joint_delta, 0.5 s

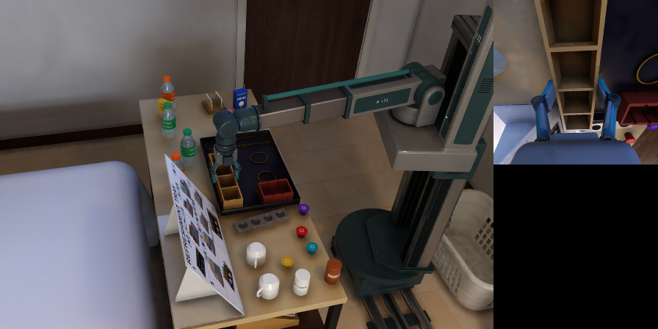R joints -20 89 127 140 0 -89 -84, 732 250 52, 0 0 -100, -97 -24 0, 65. Torso joints 602. Base. Camera 703 1532 1225, -3 -75 -66, -100 0 4

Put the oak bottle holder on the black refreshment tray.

R500493500500500507500490
